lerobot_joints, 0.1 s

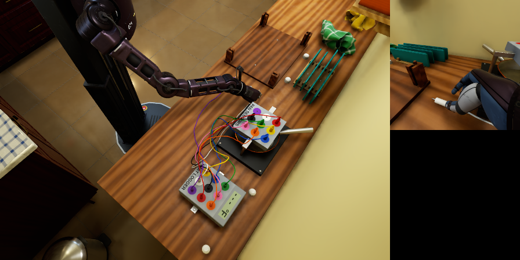R joints 41 13 -40 53 17 -32 75, 674 -71 46, 31 56 -77, 87 -49 0, 9, tips 13 24 105, 13 54 105, 5 37 63, -8 34 55, -18 33 50. Torso joints 800. Base. Camera 476 -764 942, -7 46 -89, 99 12 -2
{"j1.pos": 40.6, "j2.pos": 12.6, "j3.pos": -40.2, "j4.pos": 53.1, "j5.pos": 16.7, "j6.pos": -31.6, "j7.pos": 75.2, "grip.pos": 11, "thumb_x.pos": 12.6, "thumb_y.pos": 23.9, "thumb_z.pos": 104.9, "index_x.pos": 13.0, "index_y.pos": 54.2, "index_z.pos": 105.2, "middle_x.pos": 5.2, "middle_y.pos": 36.7, "middle_z.pos": 63.0, "ring_x.pos": -8.2, "ring_y.pos": 33.7, "ring_z.pos": 55.2, "little_x.pos": -18.0, "little_y.pos": 32.8, "little_z.pos": 49.8, "t1.pos": 800.3, "forward.pos": 0.0, "left.pos": 0.0, "turn_left.pos": 0.0}

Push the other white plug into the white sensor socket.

{"j1.pos": 42.2, "j2.pos": 8.8, "j3.pos": -39.6, "j4.pos": 45.7, "j5.pos": 14.2, "j6.pos": -28.3, "j7.pos": 76.2, "grip.pos": 11, "thumb_x.pos": 12.7, "thumb_y.pos": 23.9, "thumb_z.pos": 104.9, "index_x.pos": 12.9, "index_y.pos": 55.0, "index_z.pos": 105.4, "middle_x.pos": 5.0, "middle_y.pos": 36.9, "middle_z.pos": 63.6, "ring_x.pos": -8.2, "ring_y.pos": 33.8, "ring_z.pos": 55.1, "little_x.pos": -17.8, "little_y.pos": 32.8, "little_z.pos": 49.9, "t1.pos": 800.3, "forward.pos": 0.0, "left.pos": 0.0, "turn_left.pos": 0.0}
